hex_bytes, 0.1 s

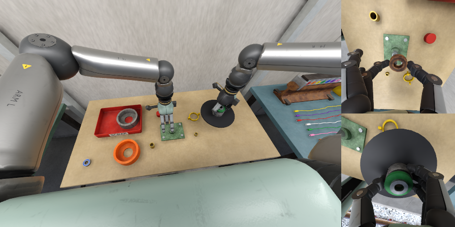R 268 523 372, 0 100 0, 81 0 58, 51, tips 0 -33 144, 23 26 146, 0 36 146, -23 27 146. L -26 560 346, 0 100 0, -13 0 99, 36, tips 0 28 145, 23 -82 143, 0 -26 146, -23 -85 142. Base. Head -7 56. Camera 741, 0 83 55, 100 0 0

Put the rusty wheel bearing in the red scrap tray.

8077FB7FF800800800B6B800800800800800800800800800800800800918859844800800800D3A800800800800800800800800800800800800800800800800800
